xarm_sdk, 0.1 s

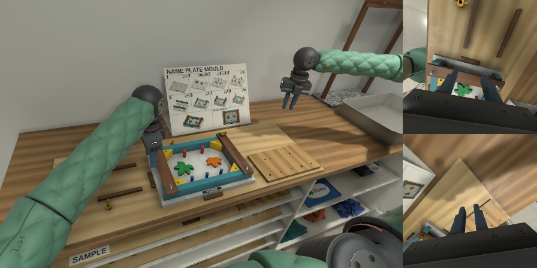R 683 -125 181, 0 0 -100, -47 -88 0, 19. L 573 491 127, 0 0 -100, 100 7 0, 53. Camera 26 570 647, 73 -33 -60, -35 -93 9
right.set_servo_cartesian([682.8, -125.0, 181.0, -179.9, 0.0, -28.1])
right.set_gripper_position(149)
left.set_servo_cartesian([572.6, 490.5, 126.8, 179.9, 0.2, 93.9])
left.set_gripper_position(411)

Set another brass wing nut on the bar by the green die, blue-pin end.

right.set_servo_cartesian([682.9, -125.1, 181.0, -179.9, 0.0, -28.0])
left.set_servo_cartesian([556.0, 539.4, 118.0, 179.9, -0.2, 100.4])
